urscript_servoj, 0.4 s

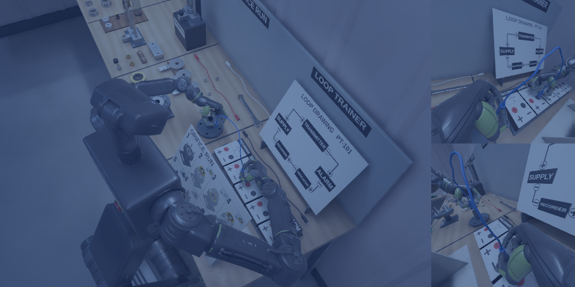R joints 61 51 -93 103 118 -20 2, 403 -43 67, -39 65 -66, 86 52 1, 3, tips 18 33 107, 20 56 108, 7 45 63, -10 43 56, -22 42 50. L joints 22 56 -29 107 98 -51 13, 427 159 127, -28 -69 -67, -93 37 0, 1, tips 16 -35 106, 19 -58 107, 7 -45 63, -10 -44 56, -22 -42 51. Torso joints 456. Base. Camera -86 -566 1294, 32 47 -82, 82 -58 -1
servoj([1.0697, 0.8860, -1.6232, 1.8001, 2.0536, -0.3550, 0.0275]) # right
rq_move(247) # right
set_thumb([0.018, 0.033, 0.107]) # right
set_index([0.020, 0.056, 0.108]) # right
set_middle([0.007, 0.045, 0.063]) # right
set_ring([-0.010, 0.043, 0.056]) # right
set_little([-0.022, 0.042, 0.050]) # right
servoj([0.3812, 0.9687, -0.5112, 1.8712, 1.7021, -0.8963, 0.2341]) # left
rq_move(252) # left
set_thumb([0.016, -0.035, 0.106]) # left
set_index([0.019, -0.058, 0.107]) # left
set_middle([0.007, -0.045, 0.063]) # left
set_ring([-0.010, -0.044, 0.056]) # left
set_little([-0.022, -0.042, 0.051]) # left
set_torso([0.456])
set_base([0.000, 0.000, 0.0000])

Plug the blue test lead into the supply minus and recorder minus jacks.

servoj([1.0928, 0.8733, -1.6710, 1.7987, 1.9828, -0.3246, 0.0748]) # right
rq_move(255) # right
set_thumb([0.018, 0.044, 0.099]) # right
set_index([0.022, 0.040, 0.097]) # right
set_middle([0.007, 0.045, 0.062]) # right
set_ring([-0.010, 0.044, 0.055]) # right
servoj([0.3816, 0.9679, -0.5116, 1.8695, 1.7020, -0.8965, 0.2328]) # left
rq_move(255) # left
set_thumb([0.017, -0.044, 0.102]) # left
set_index([0.021, -0.046, 0.100]) # left
set_ring([-0.010, -0.044, 0.055]) # left
set_little([-0.021, -0.042, 0.051]) # left
set_base([0.000, 0.000, -0.0001])
